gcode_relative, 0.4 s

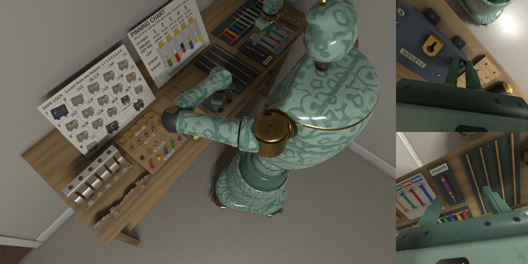R 370 -305 1048, 0 0 -100, 17 99 0, 83. L 344 65 916, -1 0 -100, -50 86 0, 15. Base. Camera 28 653 1950, 25 -37 -89, -78 -63 4

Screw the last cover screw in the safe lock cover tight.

T2 G91 G1 X0.4 Y0.0 Z-0.2 A0.0 B0.0 C-0.2 S1.5
